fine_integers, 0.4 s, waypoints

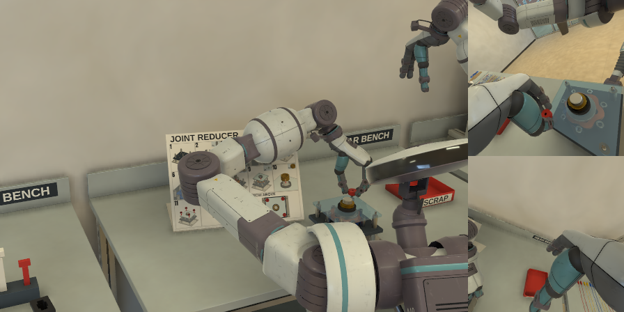R 719 -220 459, 0 0 -100, 100 0 0, 119, tips 21 -13 152, 30 130 154, 6 130 155. L 665 -42 132, -3 -1 -100, 39 92 -3, 19, tips 22 -38 153, 33 -77 154, 9 -77 154. Base. Camera -961 575 959, 91 -14 -39, -14 -99 2
71945,-22048,45940,22179,22184,24,11900,2128,-1348,15194,2995,12958,15361,573,13024,15451,66518,-4152,13169,-6153,-30497,323,1869,2242,-3794,15325,3350,-7688,15445,890,-7718,15400,0,0,0

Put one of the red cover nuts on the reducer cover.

71905,-22085,45937,22208,22216,0,11900,2126,-1344,15195,2996,12954,15362,572,13019,15452,66481,-4150,13162,-10382,-29233,84,1894,2301,-3796,15286,3342,-7830,15478,890,-7818,15400,11,-27,1
